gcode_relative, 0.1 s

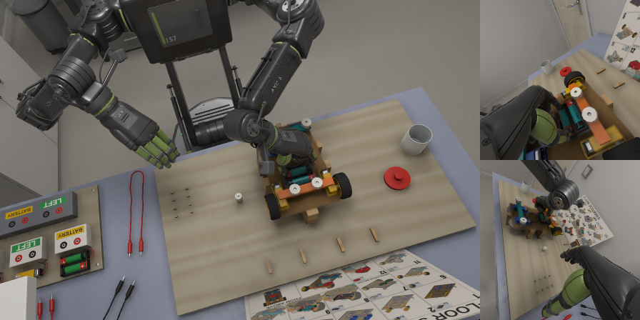R 489 -139 1061, 0 0 -100, 71 70 0, 96, tips 15 -12 123, 21 106 124, 4 106 125, -13 107 122, -28 104 102. L 600 178 948, 16 3 -99, 0 -100 -3, 27, tips 15 -18 124, 15 -76 125, 6 -43 75, -10 -40 66, -22 -39 60. Base. Camera 930 26 1712, -46 2 -89, 26 96 -11

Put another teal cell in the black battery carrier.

T1 G91 G1 X0.4 Y0.3 Z-0.2
T2 G91 G1 X0.4 Y0.0 Z7.8 A0.0 B0.0 C0.0 S28.2
